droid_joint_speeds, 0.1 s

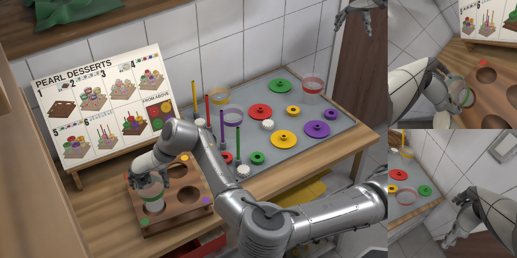R joints 73 68 -41 86 -97 80 -167, 675 -271 247, 0 0 -100, 94 34 0, 104, tips 9 -10 133, 25 112 135, 6 113 135, -11 113 131. L joints 36 100 -36 101 64 -78 81, 557 690 162, 0 0 -100, -50 -87 0, 55, tips 10 -1 134, 17 -95 135, 7 -49 68, -11 -47 60. Torso joints 579. Base. Camera -221 953 1112, 64 -36 -68, -55 -83 -8

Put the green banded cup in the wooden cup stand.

[0.00, 0.00, 0.00, 0.00, 0.00, 0.00, 0.00, 0.00, 0.000, 0.000, 0.000, 0.000, 0.000, 0.000, 0.000, 0.000, 0.000, 0.000, 0.000, 0.000, -0.12, -0.01, -0.06, 0.06, -0.16, 0.09, 0.12, 0.62, 0.000, 0.000, 0.000, 0.000, 0.000, 0.000, 0.000, 0.000, 0.000, 0.000, 0.000, 0.000, 0.000, 0.000, 0.000, 0.00]
